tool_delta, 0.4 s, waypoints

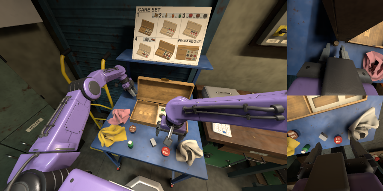R 120 464 202, 0 100 0, 96 0 -27, 94. L -72 529 579, 49 87 -12, -24 0 -97, 33. Base. Camera 1411, 0 69 72, 100 0 0

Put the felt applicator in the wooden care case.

R500500500 L506500520500500500500
